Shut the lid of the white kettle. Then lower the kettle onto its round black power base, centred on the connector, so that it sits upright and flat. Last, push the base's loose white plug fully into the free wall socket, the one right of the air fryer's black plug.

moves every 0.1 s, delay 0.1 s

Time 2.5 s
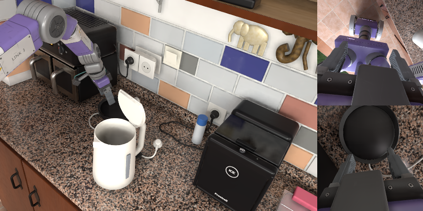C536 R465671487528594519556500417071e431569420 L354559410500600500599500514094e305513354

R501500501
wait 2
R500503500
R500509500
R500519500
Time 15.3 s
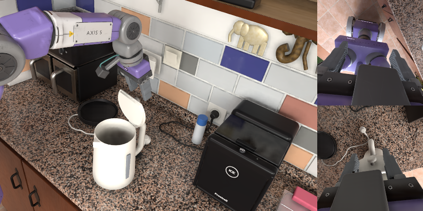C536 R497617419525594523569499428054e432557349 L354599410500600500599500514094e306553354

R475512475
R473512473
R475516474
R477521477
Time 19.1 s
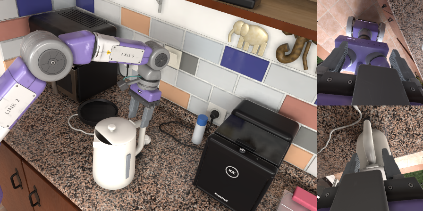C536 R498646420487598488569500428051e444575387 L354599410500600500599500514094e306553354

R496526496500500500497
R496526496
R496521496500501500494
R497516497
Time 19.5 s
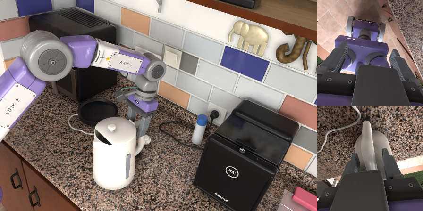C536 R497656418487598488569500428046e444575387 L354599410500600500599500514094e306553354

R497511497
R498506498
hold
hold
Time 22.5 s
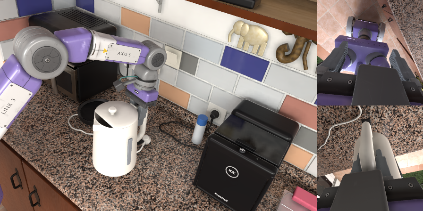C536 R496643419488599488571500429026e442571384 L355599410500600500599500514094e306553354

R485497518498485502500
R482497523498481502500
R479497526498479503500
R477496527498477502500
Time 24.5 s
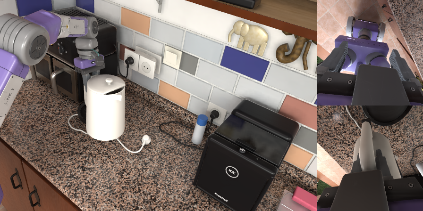C536 R453644459513598488562501578026e426570395 L355599410500600500599500514094e306553354

R485496506498477498500
R486496505499477498500
R487496505499477498500
R489496504499477498500
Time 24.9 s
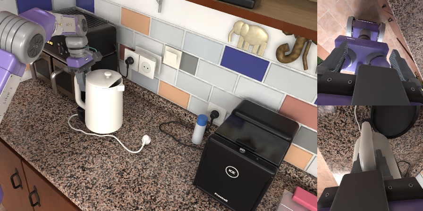C536 R446644462517598494531501595026e425569394 L355599410500600500599500514094e306553354

R491496504499477498500
R492496504499477498500
R493496505499477497500
R494496505500477497500
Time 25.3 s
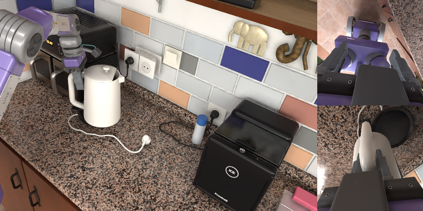C536 R443644465517598499495502600026e425568392 L355599410500600500599500514094e306553354

R495495505501477497500
R498495505501477498500
R499496505500478498500
R500496506500478497500
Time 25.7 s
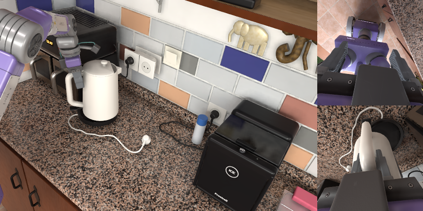C536 R441644467516599506461501592026e427568391 L354599410500600500599500514094e306553354

R501496508501477497500
R501495507502480497500
R501496505502483497500
R501496504502488497500
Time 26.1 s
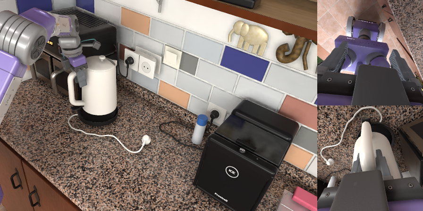C536 R441644470514598511434501575026e428568391 L355599410500600500599500514094e306553354

R501495503502493498500
hold
hold
R500496500503500499500
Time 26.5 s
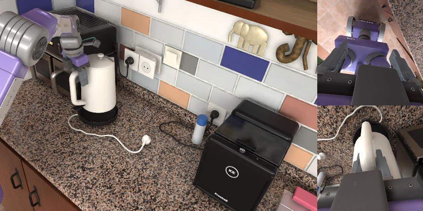C536 R442644471513598512427502568026e429569391 L355599410500600500599500514094e306553354

hold
hold
hold
hold
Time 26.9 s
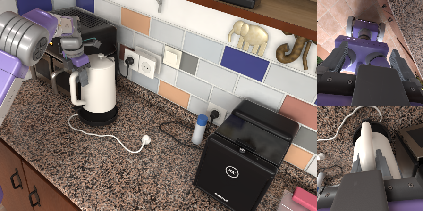C536 R442644471512598512427501568026e429569391 L355599410500600500599500514094e306553354

R499495500
hold
R500494500
hold
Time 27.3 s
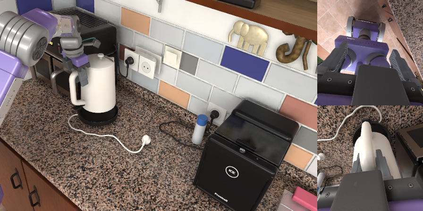C536 R441644471512598512427501568026e429568391 L355599410500600500599500514094e306553354

hold
R500496500
R500499500
R500505499
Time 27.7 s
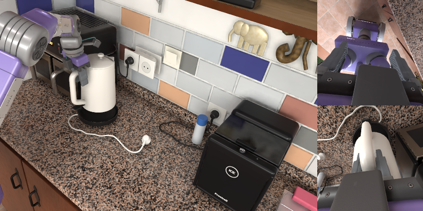C536 R442644471512598513427500568026e429569391 L355599410500600500599500514094e306553354

R500511499
R500516499
R500516499
R500512499
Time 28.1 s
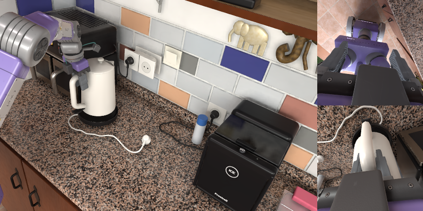C536 R441651471512598513427500568026e429570392 L355599410500600500599500514094e306553354

R501507499
R501505500
R500502500
R500500500
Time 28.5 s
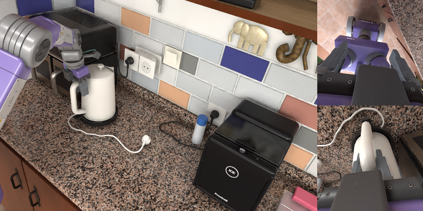C536 R442656471512598513427500568026e430571393 L355599410500600500599500514094e306553354

R500500500502499498500
hold
hold
R500503501500500501525
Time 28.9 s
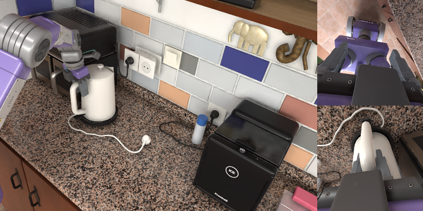C536 R442656470513598514426500567026e430570393 L354599410500600500599500514094e306553354

hold
hold
hold
R500501500500500499500
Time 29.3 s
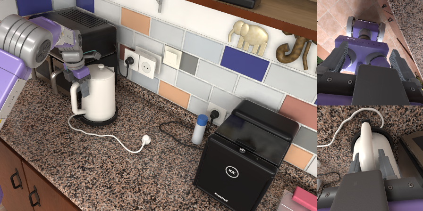C536 R442656471512598513426500567050e430571393 L354599410500600500599500514094e306553354

hold
hold
hold
hold
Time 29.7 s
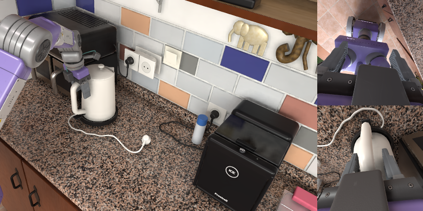C536 R442657471512598513426500567051e430571394 L354599410500600500599500514094e306553354

hold
R500500499
hold
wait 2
R500494500
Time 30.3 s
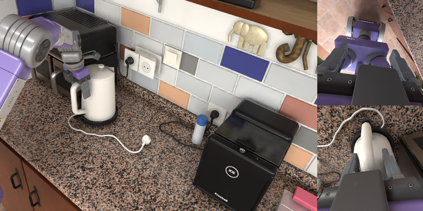C536 R442657470512598513426500567051e430571393 L354599410500600500599500514094e306553354

R499486499
R497474497
R498464494500500501500
R504461485500500503500
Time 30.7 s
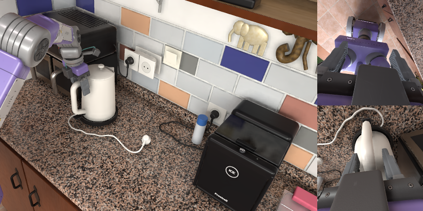C536 R441648470512598513426500567051e429568389 L354599410500600500599500514094e306553354

R513468475499501505507
R529490470498501508500
R541512472498500510500
R548526479498500509500
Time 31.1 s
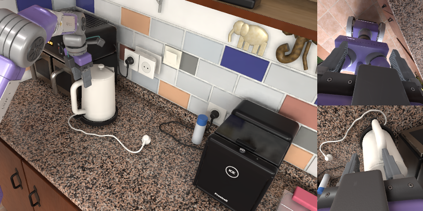C536 R449639459503599512427494568058e434565380 L354599410500600500599500514094e306553354

R550530485498501507500
R550531488499501506500
R551531490499500506500
R549529491499500505500
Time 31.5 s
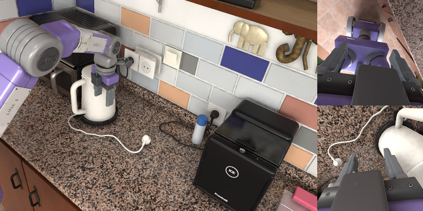C536 R471652452492599510429487569058e443572384 L354599410500600500599500514094e306553354

R546527492499500504500e535532505
R547526492499500504500e545540495
R551527489499501505500e549551491
R549525487500501505500e543553490
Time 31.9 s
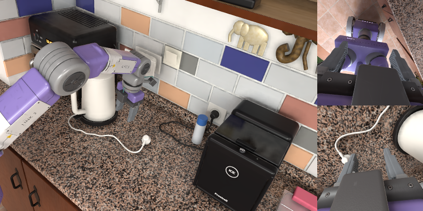C536 R491664448485599508429483569058e461590384 L354599410500600500599500514094e306553354

R543521486e535549490
R531514488500500501500e523539491
R519509491e513525494
R509504496e505511498
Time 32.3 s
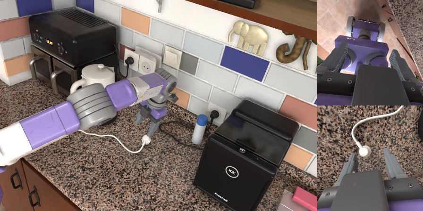C536 R507672442480598508431480569058e471607380 L354599410500600500599500514094e306553354

R503501499e501503498
hold
hold
R500500501500501500500
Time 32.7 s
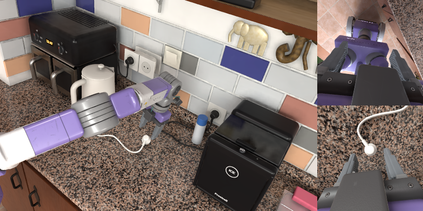C536 R509673441481598508431481569058e472608379 L354599410500600500599500514094e306553354

hold
R499501501
R498505501
R498511502
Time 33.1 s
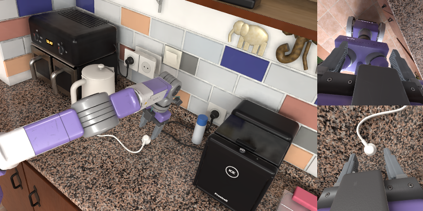C536 R509673441481598508431481570058e472608379 L354599410500600500599500514094e306553354

R498519503
R497523503499501501497
R497520502
R498515502
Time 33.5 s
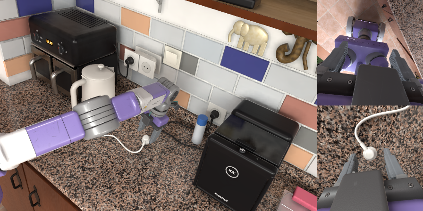C536 R508681442480598508432481571058e473612381 L354599410500600500599500514094e306553354

R499511501
R499509500500500500496
hold
R500501500
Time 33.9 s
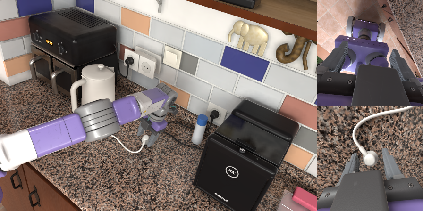C536 R507686443480598507432481571052e473614381 L354599410500600500599500514094e306553354

R500500500500500499460
R500500500500500500460
R501500500500500500462
hold
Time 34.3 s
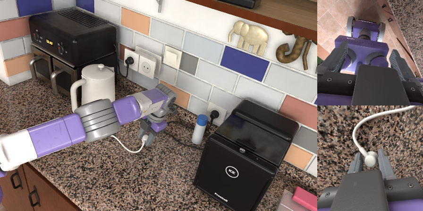C536 R507686443480598507432481571035e473614381 L354599410500600500599500514094e306553354

hold
hold
R500494500
R499487500
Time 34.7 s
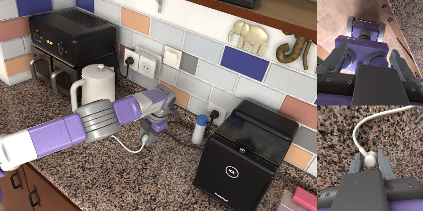C536 R507685443480598507432481571034e473613381 L354599410500600500599500514094e306553354

R499478500
R500473500
R501476500
R500484500
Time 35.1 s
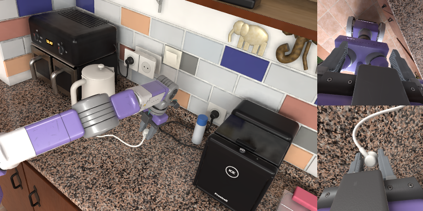C536 R507675443481598508432481571034e471609381 L354599410500600500599500514094e306553354

R500492500
hold
R500500500
hold
hold
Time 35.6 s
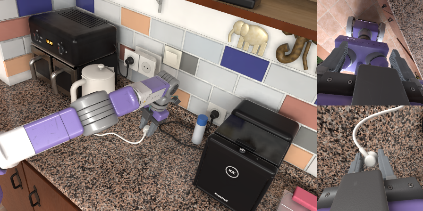C536 R507673443480598507432481571034e471608381 L354599410500600500599500514094e306553354

R499498502502501499500
R499494505504501499500
R498488510508502497500
R497483516512503495500
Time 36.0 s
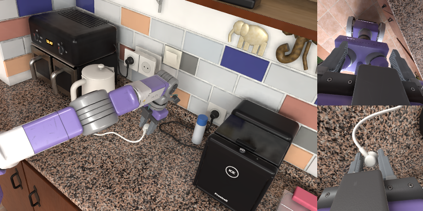C536 R507671445483598514433478571034e471604378 L354599410500600500599500514094e306553354

R494475523517505494500
R492467529520506492500
R490460536523506490500
R488456541524506489500
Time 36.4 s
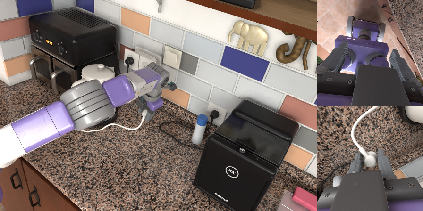C536 R504658457497591542435467568034e468591369 L354599410500600500599500514094e306553354

R487457544525507488500
R488459545525508487500
R489465545524507486500
R490471543522507486500
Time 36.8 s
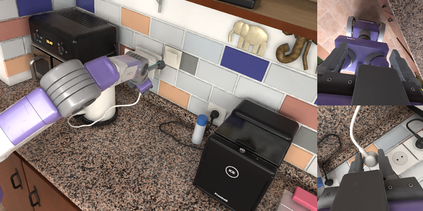C536 R499641476520569569434457562034e460580369 L354599410500600500599500514094e306553354

R492483531517505490500
R495491518511502494500
R497499511507502496500
R498499510506502496500
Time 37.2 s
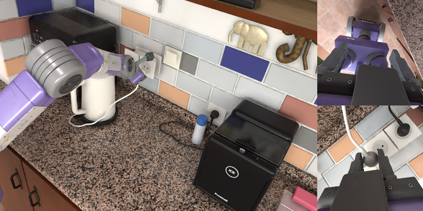C536 R496636486530553579432454557034e451575377 L354599410500600500599500514094e306553354

R497497511506502496500
R498497510506502496500
R499500511506502496500
R498506517508503494500e479506530
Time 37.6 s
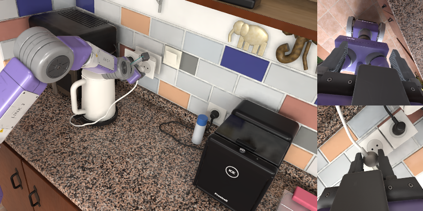C536 R495636491535544583430453554034e443573385 L354599410500600500599500514094e306553354

R497511520507503494500e480510532
R497511516504502496500
R500509508
R500505502
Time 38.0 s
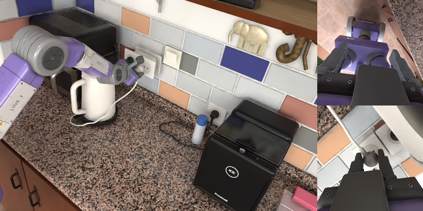C536 R494640497540536584429454553034e438577395 L354599410500600500599500514094e306553354

hold
hold
hold
R503501504501500500500
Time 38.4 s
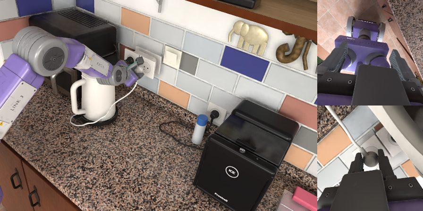C536 R494640498540536584429454553034e438577396 L354599410500600500599500514094e306553354

R506502508
R506502510501500500500
R506501509
R505500507
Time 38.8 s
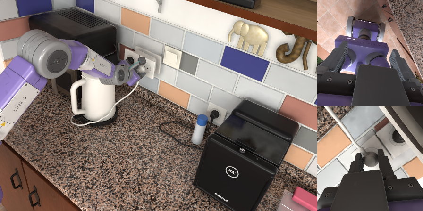C536 R497641501540535585429453553034e439580398 L354599410500600500599500514094e306553354

R505499507
R506499507
R507500508
R507501510
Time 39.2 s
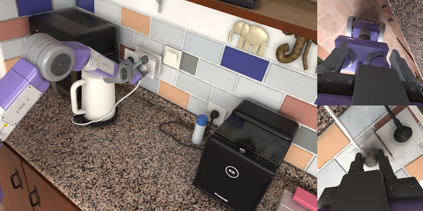C536 R499641504539535585429453552035e441583399 L354599409500600500599500514094e306553354

R509501512
R509501512
R509500512
R510500512501501499500
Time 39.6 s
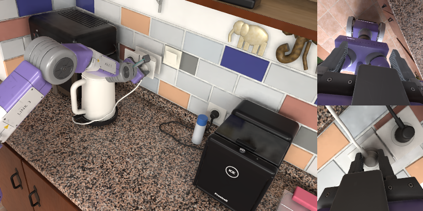C536 R500641505539536585429453553035e442585400 L354599409500600500599500514094e306553354

hold
R507500508
hold
R506500507
R505500505
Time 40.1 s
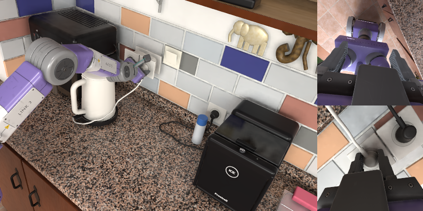C536 R500641506540535585429453553034e442586401 L354599409500600500599500514094e306553354

R503500503
R501500501
R500500498
hold
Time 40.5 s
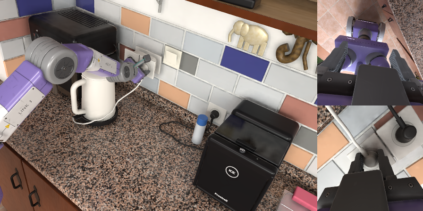C536 R500641506540535585429453553034e441585401 L354599410500600500599500514094e306553354

hold
hold
R499500498
hold
hold
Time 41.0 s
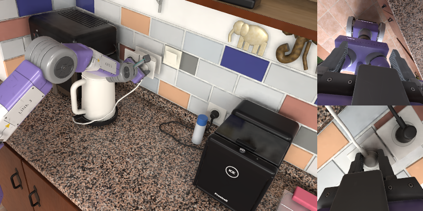C536 R500641506540534585429453553034e441585401 L354599410500600500599500514094e306553354

R500500498
R500500499500500500515
hold
hold
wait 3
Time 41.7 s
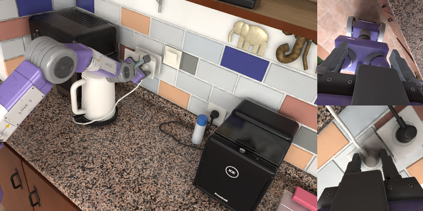C536 R500641506540534585429453553049e441585401 L354599410500600500599500514094e306553354

hold
R498498496
R495494489500500500503
R490487480
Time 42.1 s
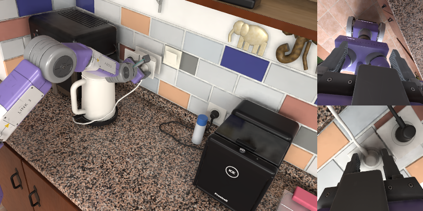C536 R499640504540535585429453553049e440582399 L354599410500600500599500514094e306553354

R486481473500500500513
R484478469
R484479471499500500513
R488484479
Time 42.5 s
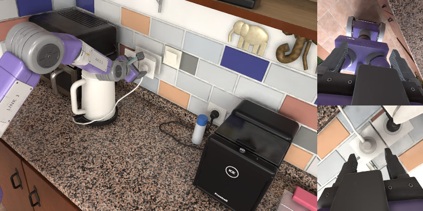C536 R493631492540535585429453553066e435570388 L354599410500600500599500514094e306553354

R493490488
R497496495
hold
R499500500
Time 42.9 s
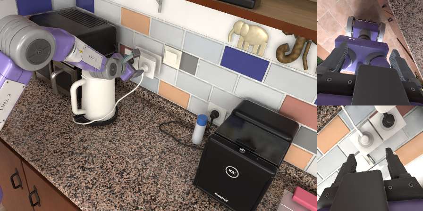C536 R491628488540535585429453553066e434567385 L354599410500600500599500514094e306553354

hold
hold
hold
hold
